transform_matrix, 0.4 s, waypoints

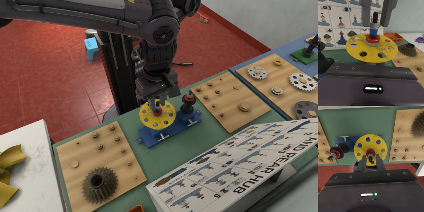R 426 -41 184, 0 0 -100, 5 -100 0, 27. L 423 -39 99, 94 -25 -21, -26 -97 0, 24. Base. Camera 746 -216 653, -53 30 -80, 49 87 0
right matrix: 0.999 0.053 0.000 0.426 0.053 -0.999 -0.002 -0.041 0.000 0.002 -1.000 0.184; gripper: 0.027
left matrix: 0.204 -0.257 0.944 0.423 -0.052 -0.966 -0.252 -0.039 0.977 0.002 -0.211 0.099; gripper: 0.024
base: 0.000 0.000 0.000

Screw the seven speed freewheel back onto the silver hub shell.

right matrix: 0.967 0.256 0.000 0.429 0.256 -0.967 -0.001 -0.050 -0.001 0.001 -1.000 0.221; gripper: 0.054
left matrix: 0.203 -0.257 0.945 0.423 -0.052 -0.966 -0.252 -0.039 0.978 0.002 -0.210 0.099; gripper: 0.000
